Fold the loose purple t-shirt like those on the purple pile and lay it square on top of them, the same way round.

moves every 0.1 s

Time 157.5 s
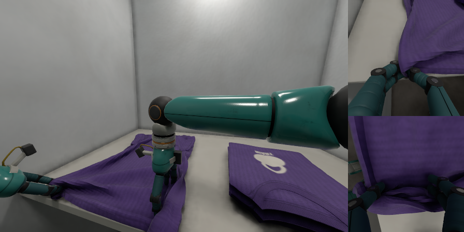C510 R497566319500600500525500597086t500448646i512551647m488551647e556503275 L418562322527571565592500461000t500505646i512496648m488494647e387539213 E505510

R506500498
R506500499
R506500499
R506500498
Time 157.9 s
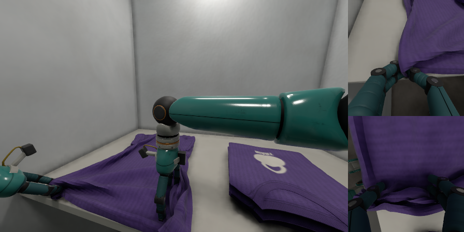C510 R499566318500600500525500597086t500448646i512551647m488551647e559504275 L418562322527571565592500461000t500505646i512496648m488494647e387539213 E505510

R506500498
R505500498
R505500499
R505501499e506498501
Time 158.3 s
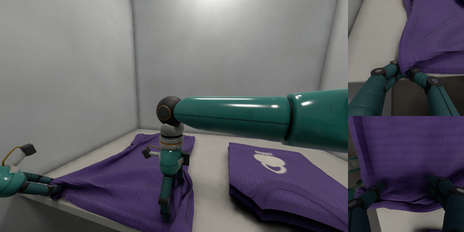C510 R502566317500600500526500597086t500448646i512551647m488551647e562504275 L418562322527571565592500461000t500505646i512496648m488494647e387539213 E505510

R506501498
R506500498
R506500498
R506500499
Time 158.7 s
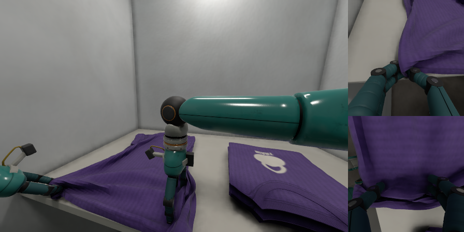C510 R504566317500600500525500597086t500448646i512551647m488551647e565504275 L418562322527571565592500461000t500505646i512496648m488494647e387539213 E505510

R505500499
R505500498
R506500498
R506500499
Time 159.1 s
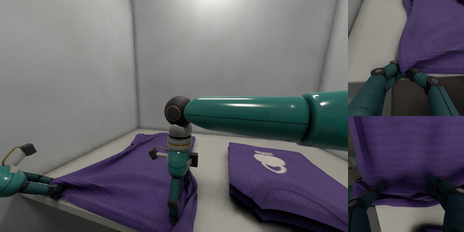C510 R507566316500600500526500597086t500448646i512551647m488551647e568504274 L418562322527571565592500461000t500505646i512496648m488494647e387539213 E505510

R506500499
R505500498
R505500498
R506500499
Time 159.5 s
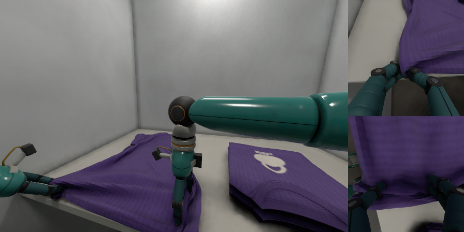C510 R509566315500600500525500597086t500448646i512551647m488551647e570505274 L418562322527571565592500461000t500505646i512496648m488494647e387539213 E505510

R506500499t500499500
R506501498
R506501498
R505500499
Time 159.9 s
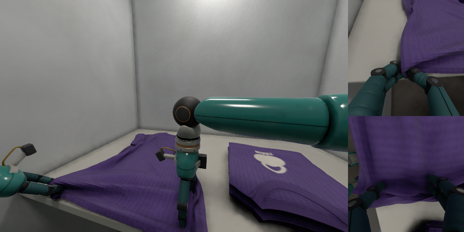C510 R511566315500600500525500597087t500447646i512551647m488551647e573505273 L418562322528571565592500461000t500505646i512496648m488494647e387539213 E505510

R505500499m500500499
R504500499t500500499
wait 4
Rm500500501
hold
Rt500500501
R501500499
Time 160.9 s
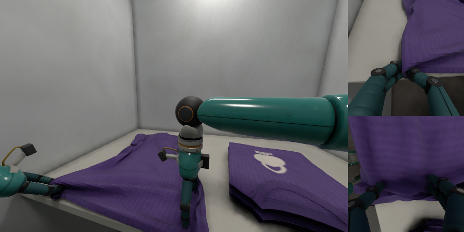C510 R512566314500600500525500597087t500447645i512551647m488551647e574505273 L418562322527571565592500461000t500505646i512496648m488494647e387539213 E505510

R502500499
R504500499
R505500498
R506501498
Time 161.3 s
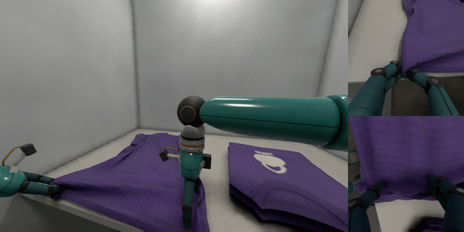C510 R514566314500600500525500597087t500447646i512551647m488552647e576505273 L418562322528571565592500461000t500505646i512496648m488494647e387539213 E505510

R506501498
R506500498
R506500497
R506501497
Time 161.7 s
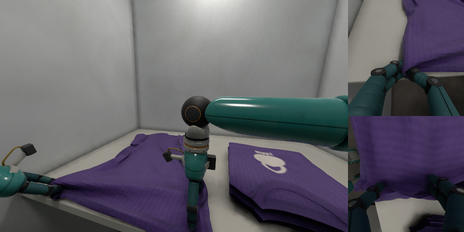C510 R516566313500600500525500597087t500447646i512551647m488552647e578505272 L418562322528571565592500461000t500505646i512496648m488494647e387539213 E505510

R506501498
R506501498
R506501498
R506500498
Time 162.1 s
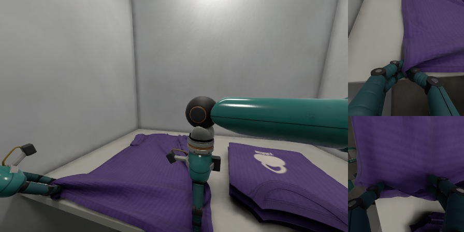C510 R518566312500600500525500597087t500447646i512551647m488552647e581506271 L418562322528571565592500461000t500505646i512496648m488494647e387539213 E505510

R506500498
R506501498
R506501498
R506501498
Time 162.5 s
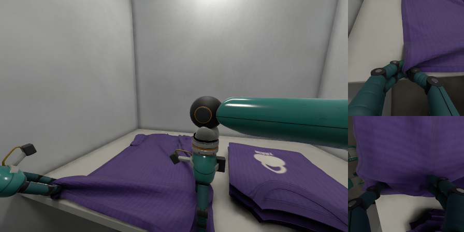C510 R521566311500600501525499597087t500447646i512551647m488552647e583506270 L418562322528571565592500461000t500505646i512496648m488494647e387539213 E505510

R506501498
R506501498
R506501497m500499500
R505500498
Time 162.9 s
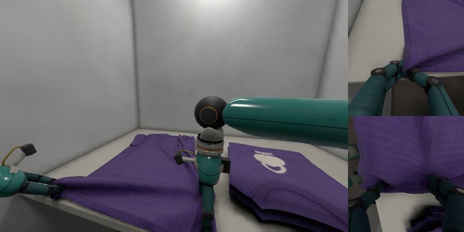C510 R523566310500600501525499597087t500447646i512551647m488552647e585506269 L418562322528571565592500461000t500505646i512496648m488494647e387539213 E505510

R505500498
R506500498
R506500498
R505501498
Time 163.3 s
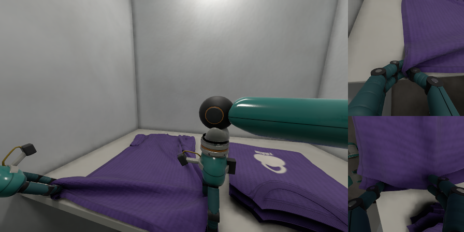C510 R525566309500600500525499597087t500447646i512552647m488551647e588506268 L418562322528571565592500461000t500505646i512496648m488494647e387539213 E505510

R505501498
R505500498
R505500498
R505500498
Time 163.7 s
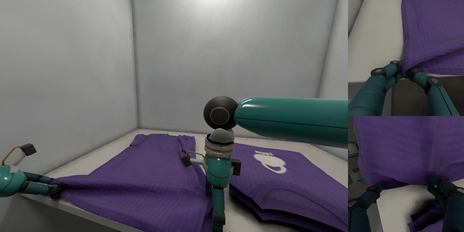C510 R528566308500600500525500597087t500447646i512552647m488551647e590506267 L418562322527571565592500461000t500505646i512496648m488494647e387539213 E505510

R504500499
Ri500499500e503496500
R501500500
hold
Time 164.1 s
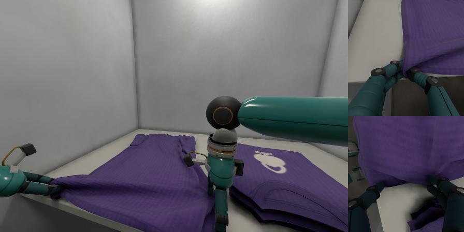C510 R529566308500600500525499597087t500447646i512551647m488551647e591505267 L418562323527571565592500461000t500505646i512496648m488494647e387539213 E505510

hold
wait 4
R500496500
R500491500
R500485501
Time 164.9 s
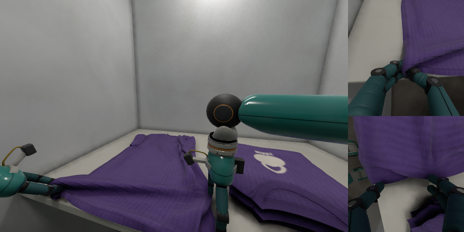C510 R529564308500600500526500597087t500447646i512551647m488551647e591504268 L418562322527571565592500461000t500505646i512496648m488494647e387539213 E505510

R499480502
R498476503
R498475502500501500500i500501500m500501500
R498477502501502501500
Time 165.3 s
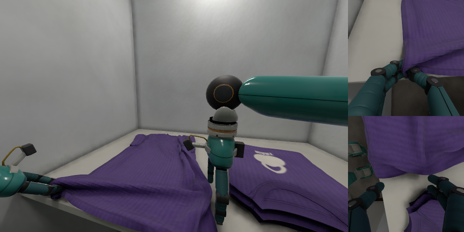C510 R528554309500600500526500597087t500447646i512551647m488551647e591500269 L418562322527571565592500461000t500505646i512496648m488494647e387539213 E505510

R498478503502504502500t500499500i500502500m500502500
R498480503503507504500i500501500m500501500
R498481504504510505500t500498500i500502500m500502500
R498482503504511505500
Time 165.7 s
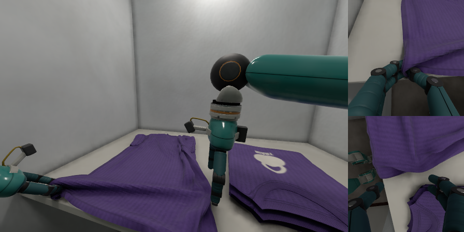C510 R527545310495600505536497593089t500446646i512552647m488552647e593497269 L418562322527571565592500461000t500505646i512496648m488494647e387539213 E505510

R497481503505511505500t500498500i500502500m500502500
R496482504505511506500
R495482504505510506500t500498500i500502500m500502500
R495483504505510505500
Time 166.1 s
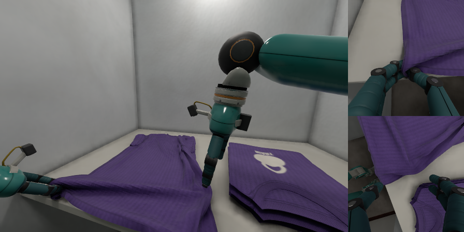C510 R525537312488598514551494586093t500445646i512554647m488554647e596496268 L418562322527571565592500461000t500505646i512496648m488494647e387539213 E505510

R495483504505511505500
R495484505504511506500i500501500m500501500
R494484505504510506500t500498500i500502500m500502500
R493485505505510505500
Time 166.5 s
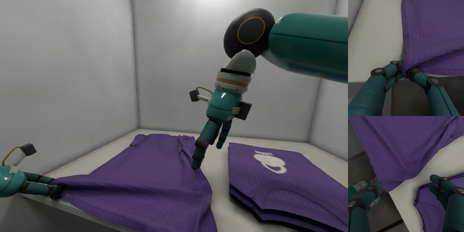C510 R523530315483596523564493576095t500443646i512556647m488556647e596495268 L418562322527571565592500461000t500505646i512496648m488494647e387539213 E505510

R493486505505511505500i500502500m500502500e499495502
R492486506505511505500
R492486506505510505500t500499500i500502500m500502500
R491488506505510506500
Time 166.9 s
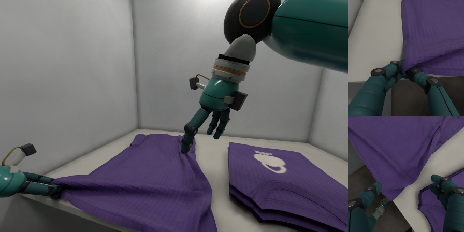C510 R519523317481592533576493564098t500442646i512557647m488557647e595494269 L418562322527571565592500461000t500505646i512496648m488494647e387539213 E505510

R491489506505511506500t500498500i500502500m500502500
R491490506505511506500
R491491507505510505500t500498500i500502500m500502500
R490492507504510505500
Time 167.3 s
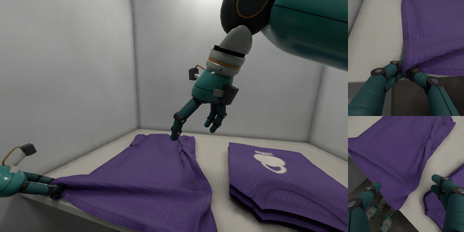C510 R516519320479588543586495551102t500440646i512559647m488559647e593494270 L418562322527571565592500461000t500505646i512496648m488494647e387539213 E505510

R489493507504511505500t500498500
R490494507505510505500
R492496506504508504500
R494498504503506503500
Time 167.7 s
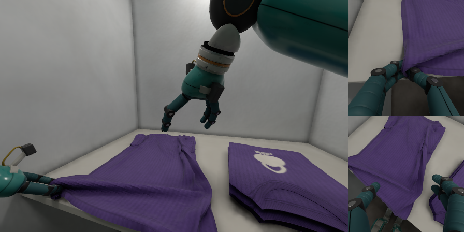C510 R511516323480583551593499537105t500438646i512560647m488560647e589495272 L418562322527571565592500461000t500505646i512496648m488494647e387539213 E505510

R496499503502504502500
R497499501501502501500
hold
R500500500
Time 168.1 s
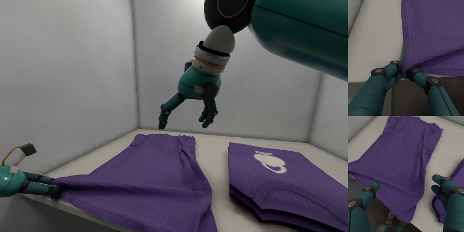C510 R510516324481582554594500534105t500438646i512560647m488560647e587496272 L418562322527571565592500461000t500505646i512496648m488494647e387539213 E505510

hold
Lt500467477m500526485
L499501500t500475484i500520489m500519490
Lt500490494i500508495m500509496
L498501499t500508499i500492499m500494500
L498501499t500503499i500497499m500499500
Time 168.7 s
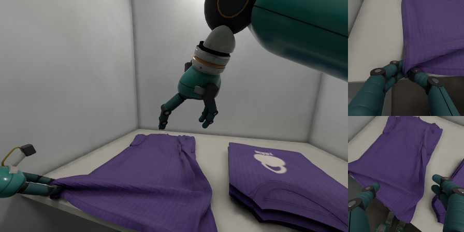C510 R510516324481582554594500534105t500438646i512560647m488560647e587496272 L417562322527571565592500461000t500507646i512495647m488493647e387539212 E505510

L498501500t500511499i500488499m500491500
L498501500t500505500i500495500m500496500
L498501500t500511500i500489500m500489500
L498501499t500504500i500496500m500496500
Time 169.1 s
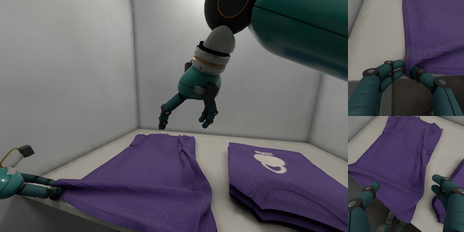C510 R510516324481582554594500534105t500438646i512560647m488560647e588496272 L417563322527571565592500461012t500515645i512486646m488486647e387539212 E505510

L498501499t500508500i500491500m500491500
Li500494500
L499501500
hold
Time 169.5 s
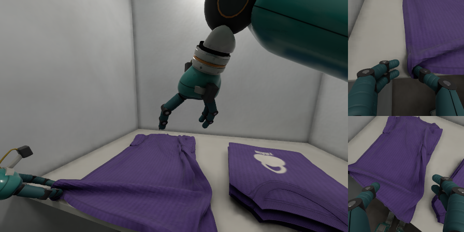C510 R510516324481582554594500534105t500438646i512560647m488560647e588496272 L416563322527571565592500461027t500523645i512478646m488479647e387539212 E505510

hold
hold
L498499496t500501500m500498500
L496497491499500500500i500499500m500497500
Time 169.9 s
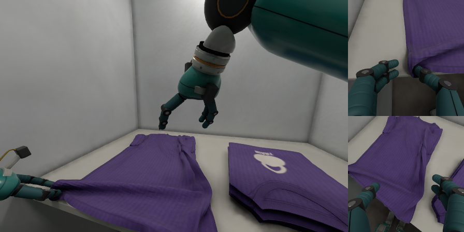C510 R510516324481582554594500534105t500438646i512560647m488560647e587496272 L415563321527571565592500461029t500524645i512478646m488478647e386539211 E505510

L494493487499499501500t500501500
L494490485499499501500t500502500i500498500m500498500
L495488487498500501500i500498500
L497485492497500501500t500503500i500497500m500497500
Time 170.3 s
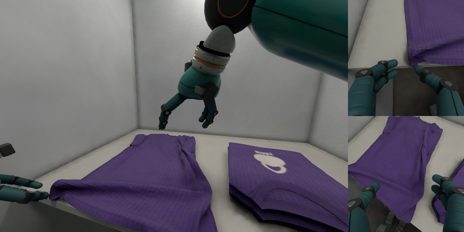C510 R510516324481582554594500534105t500438646i512560647m488560647e587496272 L413559315526573563593500462033t500526645i512476647m488475647e383536207 E505510

L501482498m500498500
L503478502498500501500t500504500i500496500m500497500e495494513
L505476504497500501500e495493519
L506474506497500501500t500503500i500496500m500497500e494491522
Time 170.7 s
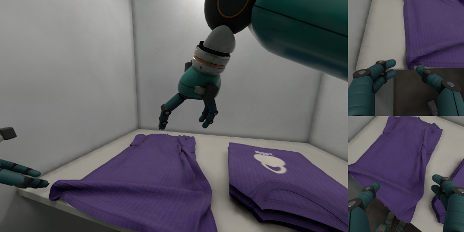C510 R510516324481582554594500534105t500438646i512560647m488560647e587496272 L414549316524576560593500462040t500529645i512472647m488472647e381533212 E505510

L507474507497500501500t500502500
L508474507497500501500t500503500i500497500m500496500
L509476507m500497500
L508478507499500500500t500503500i500498500m500497500
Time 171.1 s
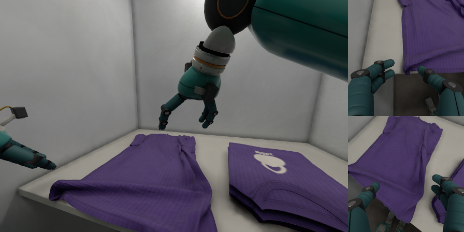C510 R510516324481582554594500534105t500438646i512560647m488560647e587496272 L418539318523578558593500462046t500532645i512469647m488469647e378528222 E505510

L508480508
L508481509501500499500t500502500i500498500m500498500
L509482509e504497517
L510482510502500499500t500502500i500497500m500498500e504497518
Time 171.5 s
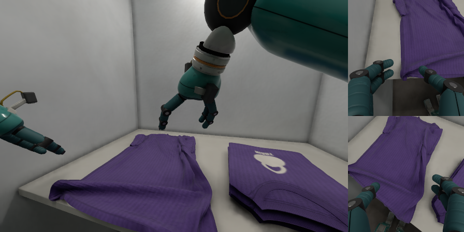C510 R510516324481582554594500534105t500438646i512560647m488560647e588496272 L421530322524577559593500463050t500534645i512467647m488467647e378526230 E505510

L511482511i500498500m500498500e504496519
L510483511501500499500t500502500i500497500m500497500
L511481513502499499500t500502500i500498500m500498500
L512484513t500503500i500498500m500498500
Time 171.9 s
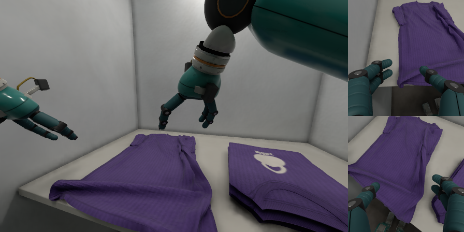C510 R510516324481582554594500534105t500438646i512560647m488560647e587496272 L426523327524576561593500464054t500536645i512465647m488465647e380523238 E505510

L512484514502500500500t500502500
L512484514502500499500t500502500i500498500m500498500
L513485515502500499500m500498500
L514485516t500502500i500497500m500497500
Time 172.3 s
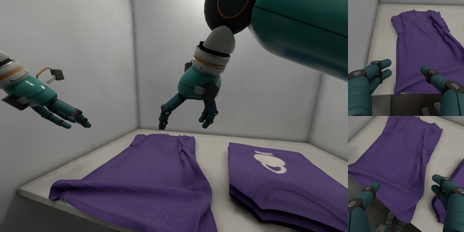C510 R510516324481582554594500534105t500438646i512560647m488560647e587496272 L432516333525574563593500463058t500538645i512463647m488463647e383520247 E505510

L514486517502500500500i500498500
L515486517502500499500t500503500i500497500m500497500e513495521
L516487518502500499500t500502500i500498500m500498500e515496521
L516488518t500502500i500498500m500498500
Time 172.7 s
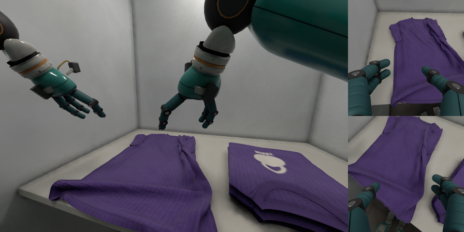C510 R510516324481582554594500534105t500438646i512560647m488560647e587496272 L438510341525572564593500464063t500541645i512460647m488460647e388517256 E505510

L514490517501499499500
L512492515501499499500t500501500
L510494512t500501500i500499500
L507496508501500500500
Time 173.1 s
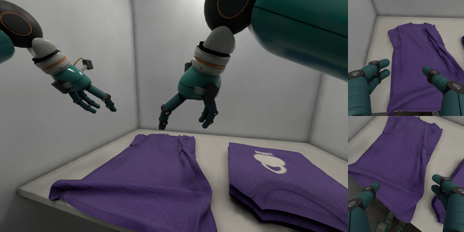C510 R510516324481582554594500534105t500438646i512560647m488560647e587496272 L443506347525571565593500464065t500542645i512460647m488460647e393514263 E505510

L504498504
L501499501
hold
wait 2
B507499500
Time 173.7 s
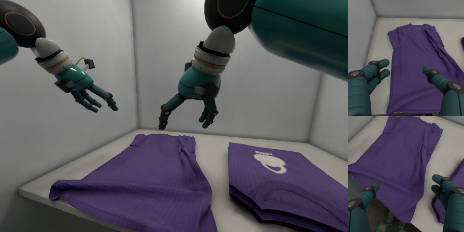C510 R510516324481582554594500534105t500438646i512560647m488560647e587496272 L444506347525571566593500464065t500542645i512459647m488460647e393513264 E505510

B518498500
B532496501
B544494501
B553493501
